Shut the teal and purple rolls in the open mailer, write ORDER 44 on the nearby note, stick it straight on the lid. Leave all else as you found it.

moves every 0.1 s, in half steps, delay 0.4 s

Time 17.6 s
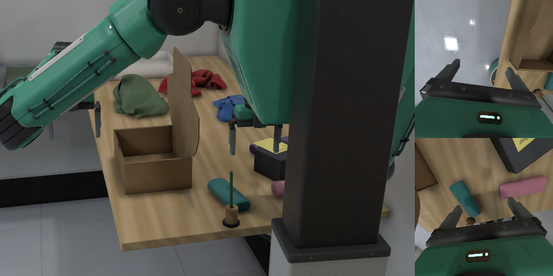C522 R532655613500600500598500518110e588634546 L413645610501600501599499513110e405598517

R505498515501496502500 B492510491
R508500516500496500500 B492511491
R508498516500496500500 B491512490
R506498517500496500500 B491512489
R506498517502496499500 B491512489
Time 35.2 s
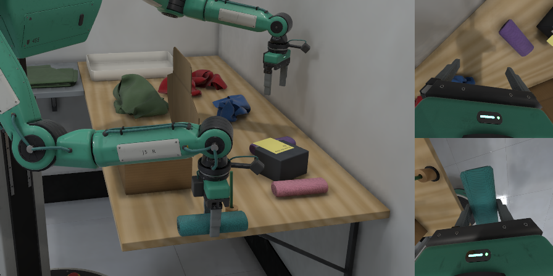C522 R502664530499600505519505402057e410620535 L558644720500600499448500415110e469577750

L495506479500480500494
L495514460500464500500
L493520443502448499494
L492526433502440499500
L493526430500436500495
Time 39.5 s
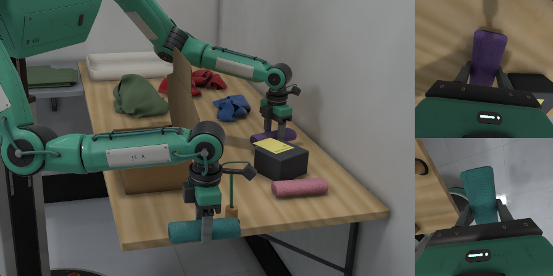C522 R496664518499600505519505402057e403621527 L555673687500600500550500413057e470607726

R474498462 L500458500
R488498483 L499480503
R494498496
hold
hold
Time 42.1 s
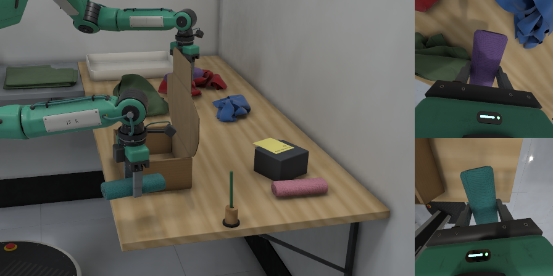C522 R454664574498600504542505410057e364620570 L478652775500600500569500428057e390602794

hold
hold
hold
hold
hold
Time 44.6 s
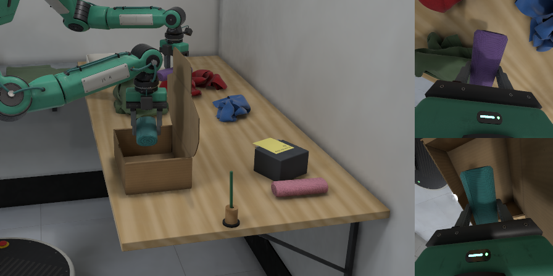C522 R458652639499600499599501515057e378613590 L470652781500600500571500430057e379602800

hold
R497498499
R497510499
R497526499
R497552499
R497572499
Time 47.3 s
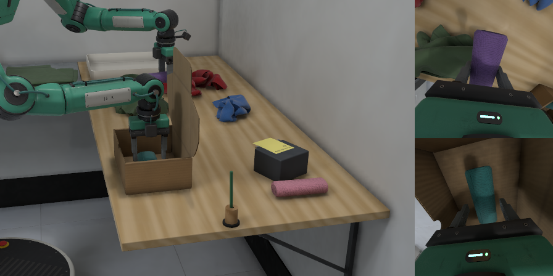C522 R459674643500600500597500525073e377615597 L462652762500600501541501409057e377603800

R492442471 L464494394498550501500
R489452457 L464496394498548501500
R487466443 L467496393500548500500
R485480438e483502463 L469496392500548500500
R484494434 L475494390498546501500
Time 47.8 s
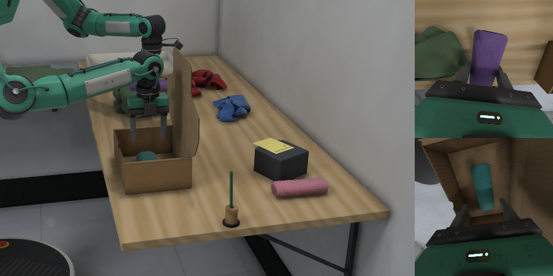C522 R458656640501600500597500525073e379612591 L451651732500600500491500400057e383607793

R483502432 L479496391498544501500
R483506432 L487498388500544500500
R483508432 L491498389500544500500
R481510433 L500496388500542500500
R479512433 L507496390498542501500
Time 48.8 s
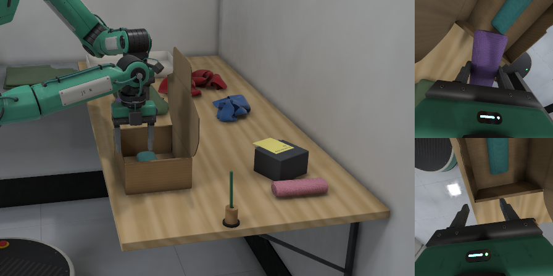C522 R451655607500600500597500525073e366613569 L446651675499600500421500439057e406615756

R479510458 L539500410498534501500
R486508473 L530498433497524499500
R492502484 L520498459499516498500
R496500493 L509498484
L501498497
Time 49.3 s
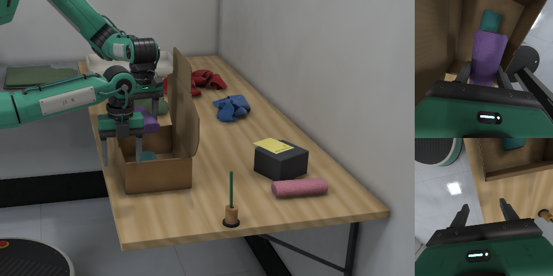C522 R445657592500600500597500525073e358613560 L456652649499600500405499468057e418610732

hold
hold
hold
hold
R499498503 L499498504
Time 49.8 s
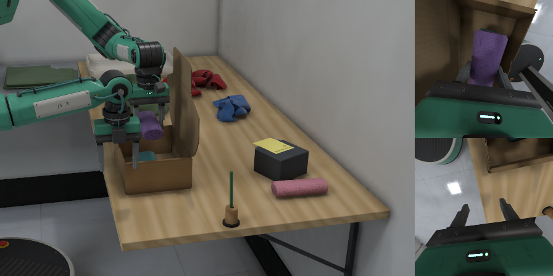C522 R444658590500600500597500525073e356613558 L458652643500600500403500475057e420608727

R499498504 L499500504
hold
L499498503
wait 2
L498510501
L496528501
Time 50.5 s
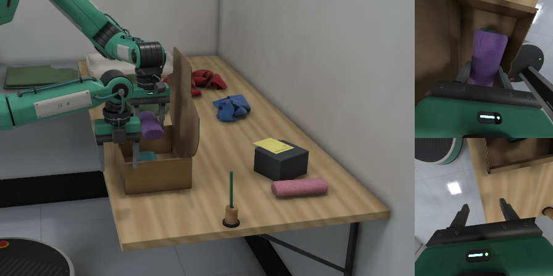C522 R444658590500600500597500525073e356613558 L459652643500600500403500475057e420608727

L494554500
L492570501
L494574500
L496564499
L496550499
L496534501499502498516
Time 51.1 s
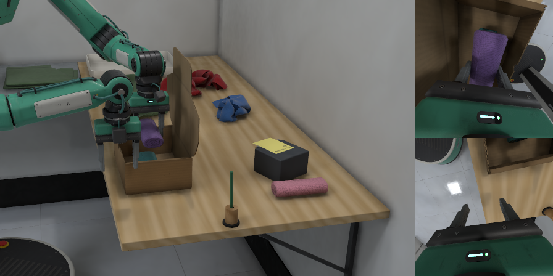C522 R444658590500600500597500525073e356613558 L458662643500600500403500475057e417610726

L499516503
hold
hold
hold
hold
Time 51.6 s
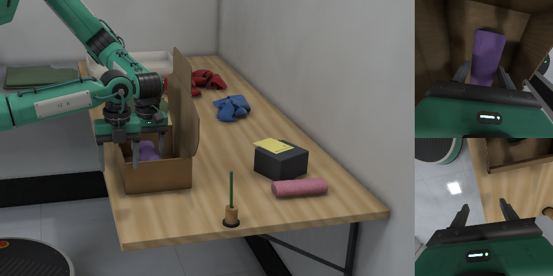C522 R444658590500600500597500525073e356613558 L458674643500600500403500476073e414613725

R503492503 L498482501
R512482504503500501493 L498464501
R524470509504500501500 L499436503
R536458511504500501491 L499416503498500501495
R545448514505500502500 L496400506496500499500
R551440514507500502493e559478524 L489398517496500499489
R554440515507500502500 L481404536493500498500
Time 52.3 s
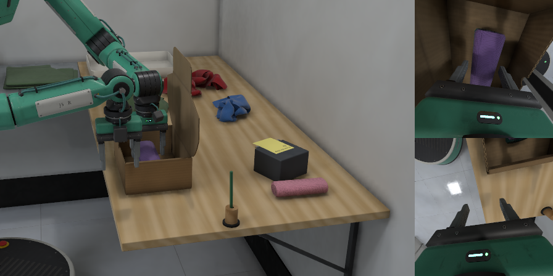C522 R445657591500600500597500525070e358612559 L457671643500600500403500475073e415612726

R554440515506500500494 L470416555491500499492
R554438515506500500500 L466432573491500499500
R552438516507500502493 L468446585494500500493e496486594
R553438513507502502500 L479450592494500500500e511462606
R553438513507502502496 L495448595494498500494e514450609
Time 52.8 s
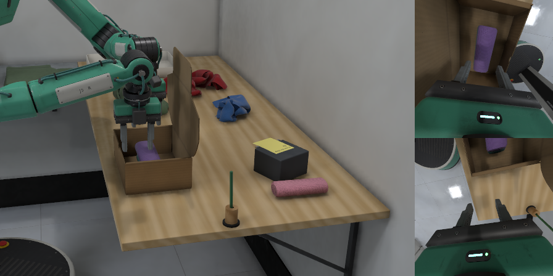C522 R459643594498600507597500525048e373605564 L455645648502600495403501475053e418610736

R553440513506500500500 L515446592494500500500e507454595
R553440513506500500500 L534446586494500500497e502460580
R558446514506500500500 L549450580496500499500
R562458515504500501500 L560454575496500499500
R562474515 L566460568496500499500
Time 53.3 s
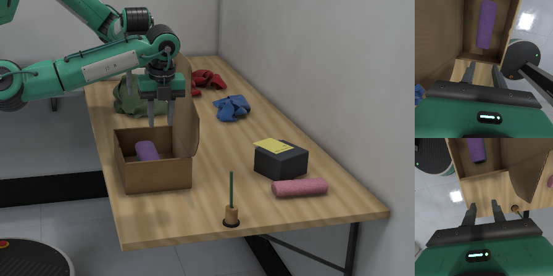C522 R473627598496599513597501525037e388594571 L450630670503599489403500475040e419601762

R556486515 L566468562
R539492510 L551476544497500499500
R523496505 L531484528
R508498499 L513490513
R499498498 L503494503
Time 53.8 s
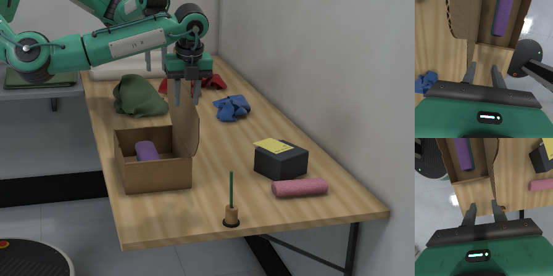C522 R489617602495598517597501525037e402579580 L464619690504599484403500475037e419592777

hold
hold
hold
hold
hold
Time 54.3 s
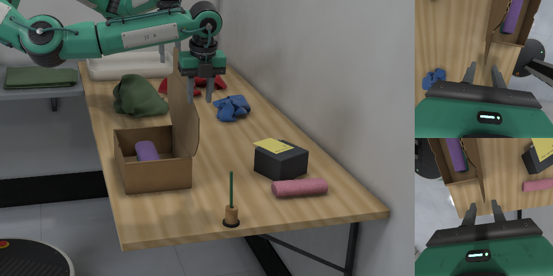C522 R494616603495599517597500525037e404575583 L471616696504598483403500475037e419590779

R494498496 L494498496
hold
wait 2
R496510501 L497510497
R495526504502498499500 L496526493
R494550506 L492548490500498500500
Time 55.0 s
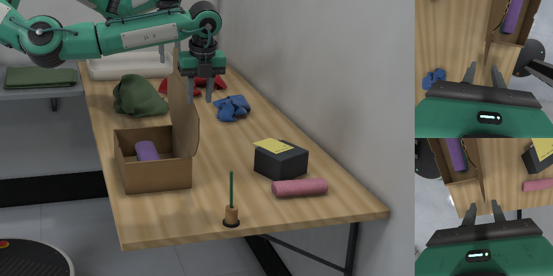C522 R494616603496599516597500525037e404575583 L470616695504598483403500475037e419590779

R494566506500498500500 L492562488
R492568509 L494566487
R492560509500498500500 L497560491
R494548506 L497546491
R495534504499498498495 L497532492500500500495
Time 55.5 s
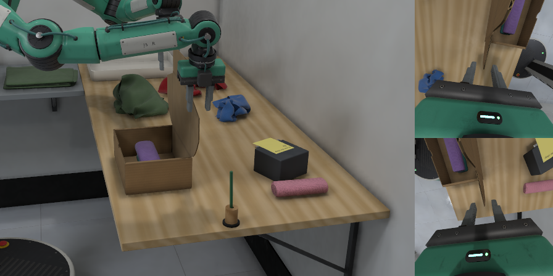C522 R494624604495598517597500526037e403577584 L470624694504598483403500475037e418592778

R494516502 L496516495
R496504501500500500495 L497504499
L498496501499498498495
R496496499500500500495
L497498499500500500495
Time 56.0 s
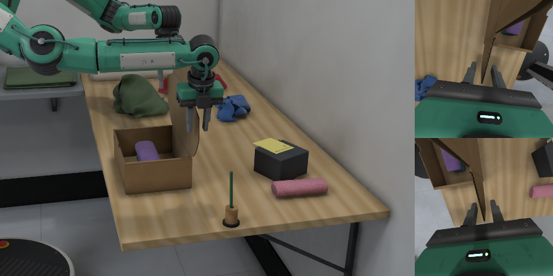C522 R493638606495598517596500527032e402582588 L469637692504598483403499475032e415597776

R495498498500500500495
L497498499500500500495
R496498499500500500495
L497498499500500500495
R496498499499500498497
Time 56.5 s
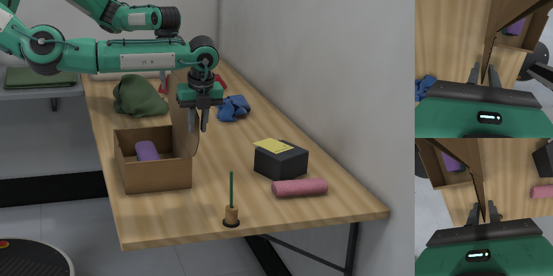C522 R493637606495598517596500527017e403581588 L470637692504598483403500474022e414597777

L497498499502500499497
R497498499502500499497
L497496499500500500497
hold
R496496499500500500500
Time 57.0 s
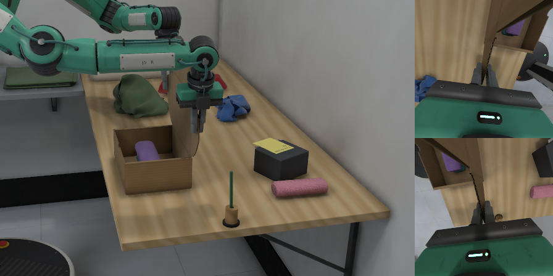C522 R493638606495599516596500527007e402582588 L470637692504598483403500474007e414597776

R494496500500502500500
R489496499500510500500 L492498496499490498500
R484498497500520500500 L487498494499480498500
R478498497502534499500 L482496489500466500500
R474498498500546500500 L476496487500456500500
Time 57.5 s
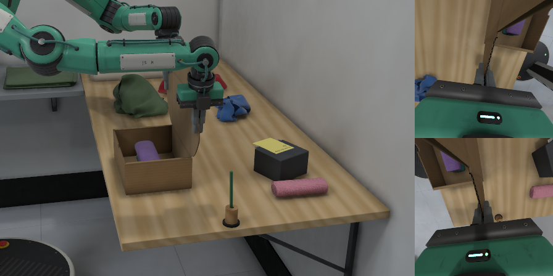C522 R493638606495599516596500527003e402582588 L470637692504599483403500474003e414597776

R471498502500552500500 L473498484500450500500
R470498504500552500500 L475498481500448500500
R470498506500552500500 L476498481500448500500
R471498508501552502500 L480498479500448500500
R472500510501552502500 L481498477500448500500
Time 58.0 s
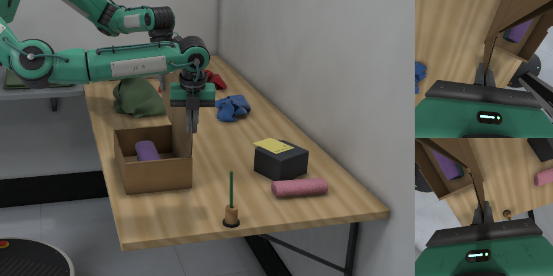C522 R489637606500599517600500500003e397589584 L466637691509599485414500449003e412600776

R475500513500552500500 L483498476500450500500
R475498515500552500500 L483496474500450500500
R476498517500552500500 L485496474500448500500
R479498518500550500500 L488498472500448500500
R479500520500550500500 L491498474500450500500
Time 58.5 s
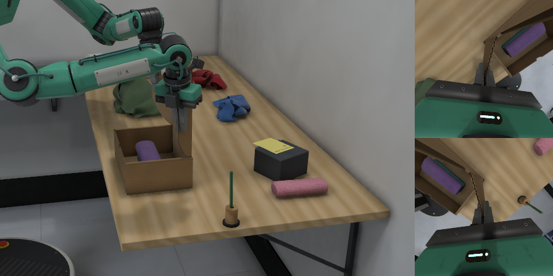C522 R482638608509598515587500450003e387602582 L461637685515599491450500414003e409608768

R482498521500552500500 L493498473500450500500
R484498522500552500500 L495498474500448500500
R487498524500550500500 L499498473502448499500
R489498523500550500500 L500498475502452499500
R491498518500540500500 L500498481500462500500
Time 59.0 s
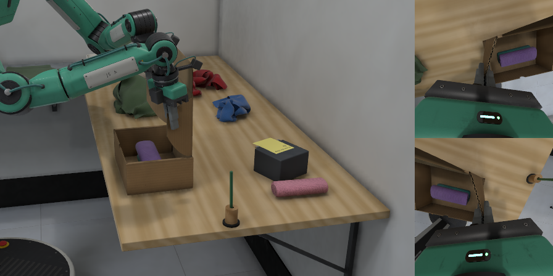C522 R477637612514598510559500419003e382608586 L459637679517599498489500401003e408613758

R491500511499528498500 L499498485501472497500
R489504504501516491500 L493502492503484490500
R482510498504506482500 L484508495504494482500
R474516492507502472500 L473514496507498472500
R470522491509502465500 L468520494509500465500
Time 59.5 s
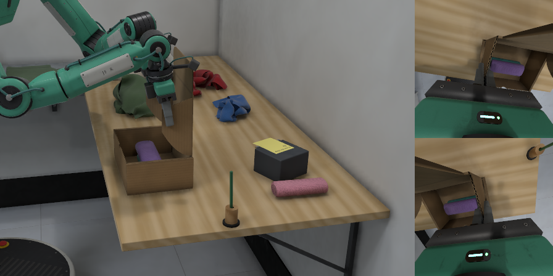C522 R475638618517598503520500402003e379613595 L459637673516599505531500405003e406618743

R469526490508502463500 L470524493510500461500
R471530491508500461500 L471526495510500461500
R474532492510500461500 L473528496510498463500
R477534493510502463500 L475530496510498463500
R478534493508502463500 L477530495510500461500e484506508
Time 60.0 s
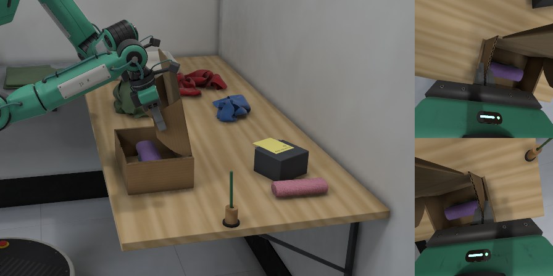C522 R469642617541591509517502402003e361625591 L454642671541591511533497406003e401621747

R479536495508502461500 L480532496510500461500e485506505
R481538494508502461500 L482534498508500461500e484508501
R484538495508502463500 L484534497508500463500
R488532496508502468500 L487528498508500468500
R490526497507500477521 L491522499506500475521
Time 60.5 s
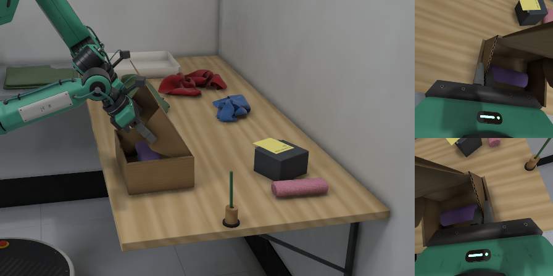C522 R464649615567573516518505402003e341632589 L449649670566573518532495405003e396624749

R495516498502500487500 L494512500
R497506499 L496504499501500496500
hold
hold
hold
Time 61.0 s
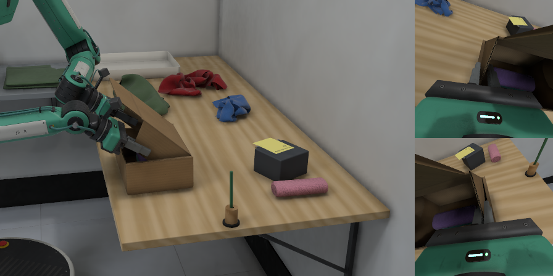C522 R461657614584551521520507402003e324635588 L446657669583551523530494405024e392626749

hold
hold
hold
hold
R501498504 L501498502
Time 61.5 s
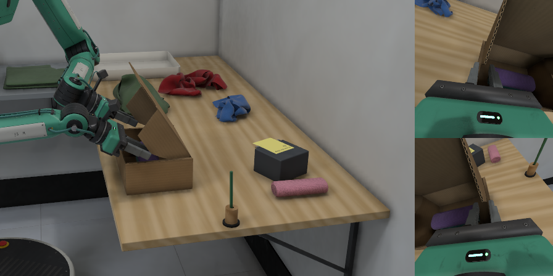C522 R461658614584550520520506402024e323635588 L446657669583550523530494405024e392626748

hold
L501500502
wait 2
R487498498 L487498498
R473498496 L475496494
R455498492 L456496488
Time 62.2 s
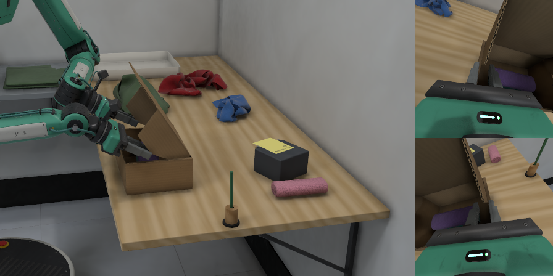C522 R461658615584550520520506402024e323635589 L446657669583550523530494405024e392626748

R442496490 L444496483
R448498490 L449498486
R464498493 L464498489
R485498499 L482500496
R496498501
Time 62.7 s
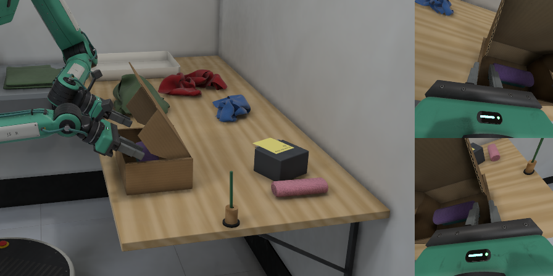C522 R455658613584550520520506402024e318635587 L440657667583550523530494405024e390627747

hold
hold
R496498501 B500501499
B497505492
B493513479
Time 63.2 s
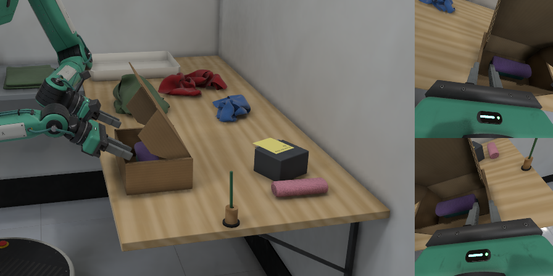C522 R449657612584550520520506402024e311634586 L434657665583550523530494405024e386629745

B488523464
B484533451
B481540440
B479545431
B478548426
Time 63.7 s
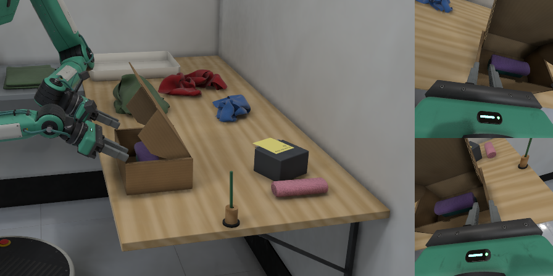C522 R444658609585550516514507401024e304634592 L432657663585550518525494403024e389629747

B478550424
B479548427
B480544433
B482538442
B485530453
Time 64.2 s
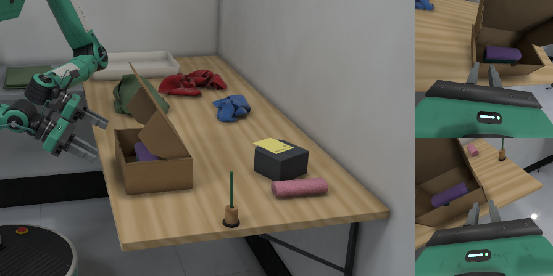C522 R422657606586550494490506401024e282634622 L423657661587550497500494400024e402629752

B489521467
B494511482
hold
hold
hold
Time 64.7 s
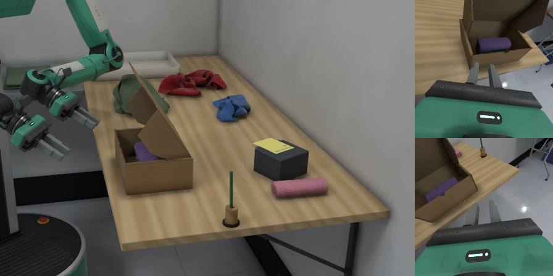C522 R405657607584550478472506404024e271634646 L417657661584550481482493402024e411629754

hold
hold
hold
hold
L501498502500500500503
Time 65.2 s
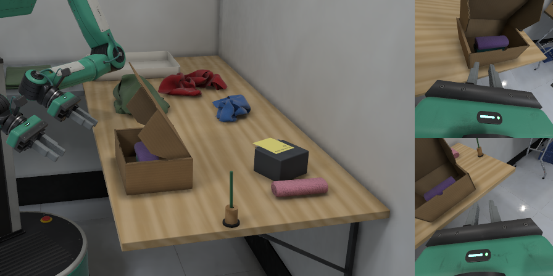C522 R403657607583550477470506405024e270634651 L416657660584550480480494402024e413629754

R501494504 L506492511502506506500
R507488508501498502500 L516484522504512511504
R513480513499494504500 L535470539507524521500
R519472517499492504496 L548460553512532528505e586450589
R526462521500490506500 L559454562515538531500e600428599
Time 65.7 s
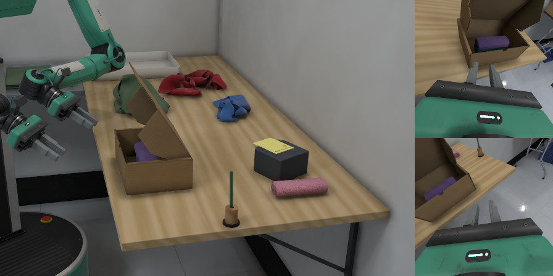C522 R403657607583550477470506405024e270634651 L417656661583551479479494402027e414629755

R532456525501488508500 L564452563515538531505e600412599
R534452526501486508500 L567450559519536530500e596398594
R533452529501486508495 L571450554520536527505e588388584
R533450529501486510500 L578454547522536526500e579382575
R533452529501486510500 L586460540521534524506e566384562
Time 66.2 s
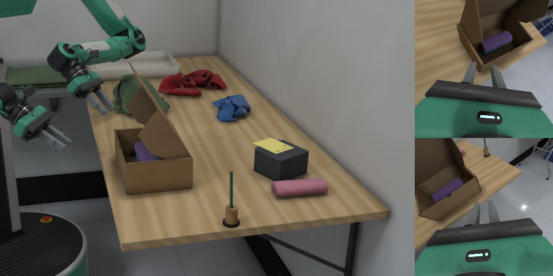C522 R409650611582554483477505403020e275634646 L429646675560571464453495412041e435614778

R534448526501486508500 L592464528522532522500
R533450527501486508496 L596470516524530519506
R532450525499486509500 L599478500523530517500
R533452527499486509500 L599488485522528516505
R532450525499486509500 L595496469522528514500
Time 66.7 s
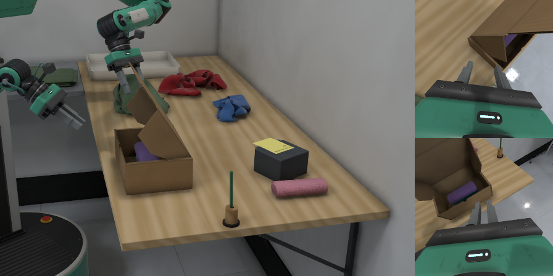C522 R417639618579561493487504401015e285633640 L447636686533587464431497428052e451590794

R532452525499486509497 L589506457521528512505
R532450525499486509500 L580514443520526510500
R533450527499486509500 L572522433522524507500
R531450528499486509500 L561528424521522505500
R530450526499486509497 L550534419518520504500
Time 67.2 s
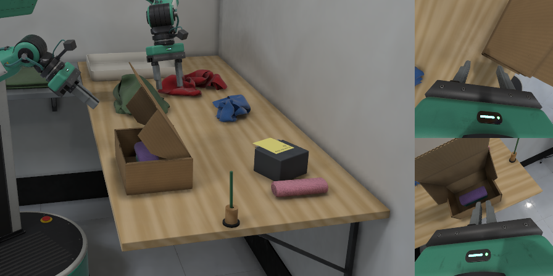C522 R426626625574567501500502400005e299629633 L473633683512597477414498448068e459578790

R530450526499486509500 L539542417518520502500
R533450527497486510500 L530550420515518501503
R530450526496486508500 L518566441512512498500
R527450524498488507500 L509580465508508497500
R523458524498490507500 L500588487e474522450
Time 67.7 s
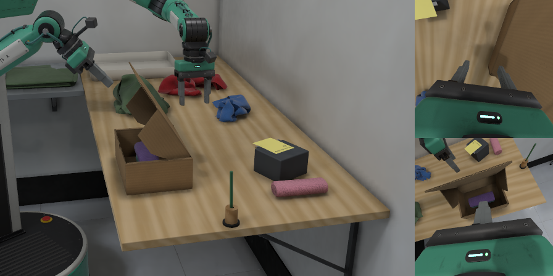C522 R436612633567574510513501401000e320621626 L493642662500600494405498468068e463582753

R519466519498492505500 L495586498e475524464
R513476513499494503500 L495568504e479522476
R506486504499496503500 L496544501e485516480
R501492502 L497520499
L496508501
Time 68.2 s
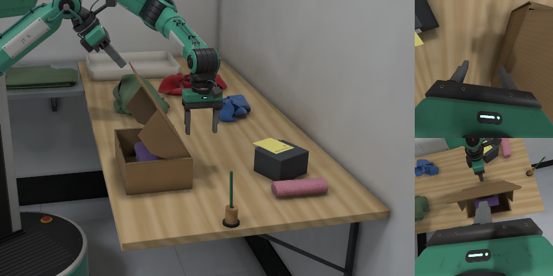C522 R444602639561578514523500403000e334612624 L496662653499600500403499475071e457587735

L497500503
hold
hold
hold
hold
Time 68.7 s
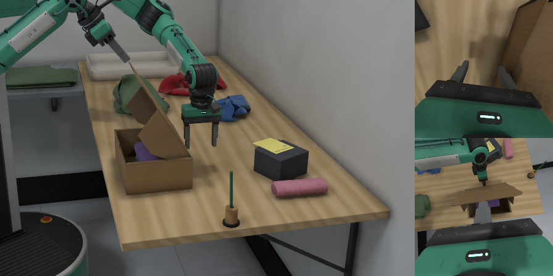C522 R445600640559579515525500403000e336610624 L496669653500600500403500475071e456589733

hold
R496498499 L496496499
R493496498
L496496499
R496498499
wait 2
R503506501 L492496501
